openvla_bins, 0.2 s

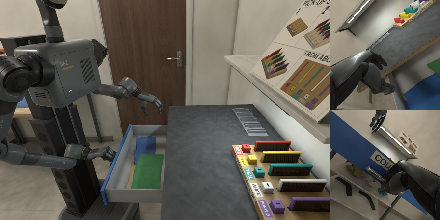R -279 278 1008, 68 67 30, 73 -59 -34, 0, tips 17 45 121, 24 55 124, 6 50 124, -13 57 120. L -73 16 1088, 21 88 43, -98 17 14, 62, tips 17 -7 124, 27 -86 125, 6 -86 125, -16 -86 121. Base. Camera 1379, -5 -89 -45

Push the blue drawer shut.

130 128 128 128 128 128 0 128 128 128 128 128 128 128 128 128 128 128 128 128 128 128 128 128 128 164 128 128 128 128 128 128 128 128 128 128 128 128 128 128 128
